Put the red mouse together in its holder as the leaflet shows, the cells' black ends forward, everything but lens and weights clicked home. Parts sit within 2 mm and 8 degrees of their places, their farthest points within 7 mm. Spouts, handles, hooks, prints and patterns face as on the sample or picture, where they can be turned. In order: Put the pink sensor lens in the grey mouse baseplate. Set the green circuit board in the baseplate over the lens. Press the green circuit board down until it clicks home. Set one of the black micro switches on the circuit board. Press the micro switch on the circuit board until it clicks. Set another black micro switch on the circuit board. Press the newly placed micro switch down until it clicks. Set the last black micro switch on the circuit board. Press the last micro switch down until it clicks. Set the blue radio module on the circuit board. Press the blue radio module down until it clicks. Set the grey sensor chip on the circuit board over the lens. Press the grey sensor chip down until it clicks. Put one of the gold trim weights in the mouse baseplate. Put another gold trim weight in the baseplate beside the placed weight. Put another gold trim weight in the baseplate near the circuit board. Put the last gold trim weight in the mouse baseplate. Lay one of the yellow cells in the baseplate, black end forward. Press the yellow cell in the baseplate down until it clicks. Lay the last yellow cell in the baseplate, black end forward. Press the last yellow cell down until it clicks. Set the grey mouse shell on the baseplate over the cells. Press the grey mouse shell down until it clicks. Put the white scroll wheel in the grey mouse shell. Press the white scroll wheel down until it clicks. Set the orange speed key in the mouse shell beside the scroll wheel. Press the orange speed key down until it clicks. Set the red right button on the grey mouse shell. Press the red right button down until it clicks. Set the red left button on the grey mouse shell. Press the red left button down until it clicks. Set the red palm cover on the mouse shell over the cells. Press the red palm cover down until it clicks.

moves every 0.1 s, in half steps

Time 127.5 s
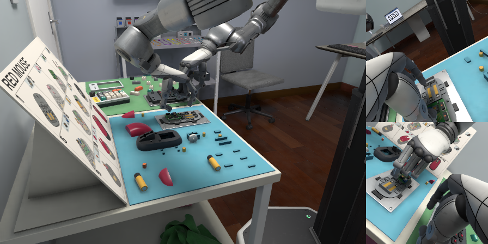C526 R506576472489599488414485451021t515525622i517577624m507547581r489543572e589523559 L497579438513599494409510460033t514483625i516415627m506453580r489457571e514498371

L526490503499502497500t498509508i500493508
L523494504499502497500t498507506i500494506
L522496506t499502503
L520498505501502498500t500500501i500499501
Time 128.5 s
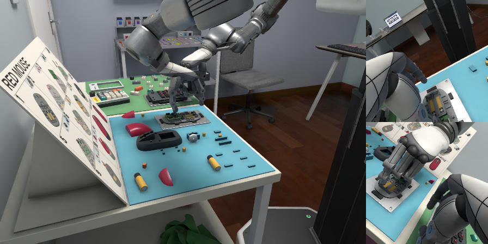C526 R506576472489599488414485451021t515525622i517577624m507547581r489543572e589523559 L504578440515599494408512462047t511493634i516406636m506453580r489457571e514498370

L503504499499500497500
L504508498
L504512498
L502516497
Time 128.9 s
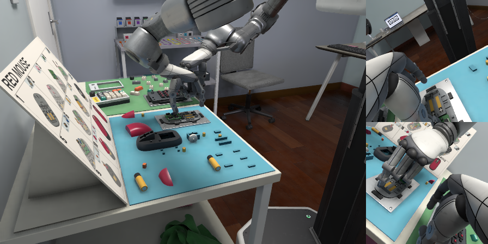C526 R506576472489599488414485451021t515525622i517577624m507547581r489543572e589523559 L504579440516598493408513462047t511493634i516406636m506453580r489457571e514499371

L504522498
L504526498
L502530497
L502530497
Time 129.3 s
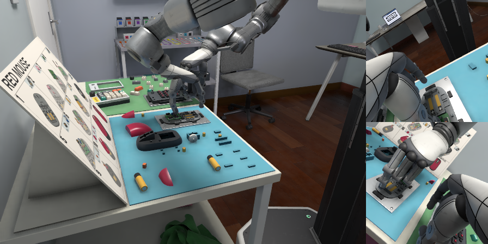C526 R507576472489599488414484451021t515525622i517577624m507547581r489543572e589523559 L504580440513599493408509461046t512492633i516406636m506453580r489457571e514499371

hold
hold
L505528496503502490500
Lt499503501
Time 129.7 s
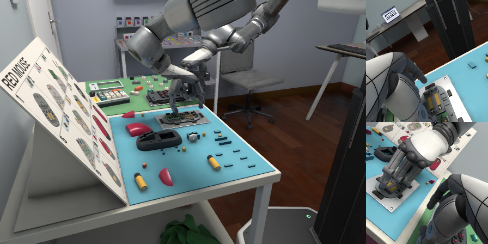C526 R507576472489599488414484451021t515525622i517577624m507547581r489543572e589523559 L503580440512599492408508461045t512491633i516406636m506453580r489457571e514499371

hold
hold
Lt499504502
hold
hold
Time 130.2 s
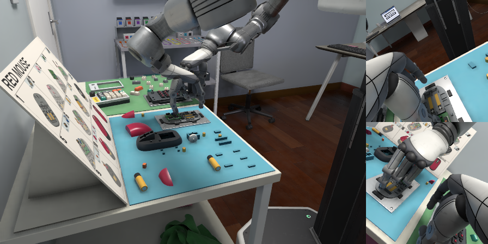C526 R507576472489599488414484451021t515525622i517577624m507547581r489543572e589523559 L504580440511599492408508461045t512491634i516406636m506453580r489457571e514499371

Lt499505500
hold
hold
Lt499506500
Lt499506500
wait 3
Lt499506500
hold
hold
Lt499506500
hold
hold
Lt499506500
hold
hold
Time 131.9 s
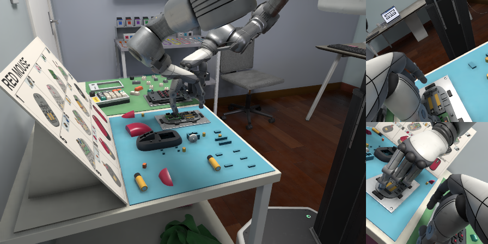C526 R507576472489599488414484451021t515525622i517577624m507547581r489543572e589523559 L504580440512599492408508461046t512492633i516406636m506453580r489457571e514499371

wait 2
L503518495t500502499
L503504495t501497496i500504496
L505478496t502492492i500507492
L509450492t503489490i500509489
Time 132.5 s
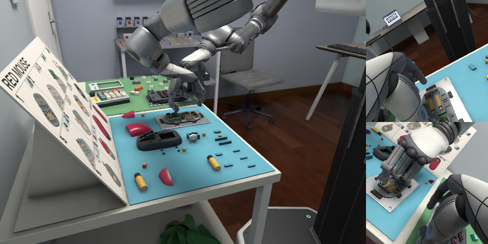C526 R506576472489599488414485452021t515525622i517577624m507547581r489543572e589523559 L504577440515599493408511462038t513487628i516412630m506453580r489457571e514499370

L520432477498502496500t503489493i501509492e484462468
L530432460493504496500t502490497i501509496
L543448442487504495500t501492499i501510499
L552468426483504493500i501510500
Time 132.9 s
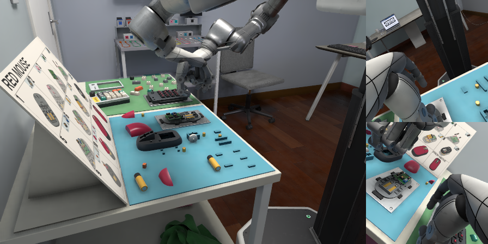C526 R507576472489599488414484451021t515525622i517577624m507547581r489543572e589523559 L511565431516598486408510463020t515475622i517424624m506453580r489457571e511491360

L555492421481504493500i501511500
L553514424482504494500t500497500i500506500e505498459
L546538436484504495500t501495500i501505500e509510473
L539554449487502495500e512524484
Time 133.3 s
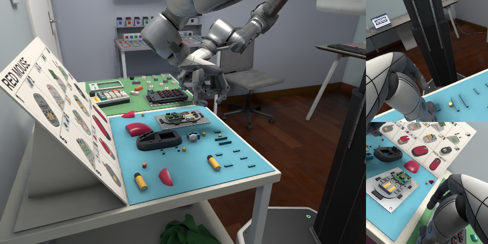C526 R506576472489599488414485451021t515525622i517577624m507547581r489543572e589523559 L520568417519595476407509465013t516472622i518431624m506453580r489457571e513490349

L530562460490502497500t501495500
L522560469494502499500t501495500
L515546478496502500500t500498500i500503499
L511530485t500493498i501509496m500500498r500500498
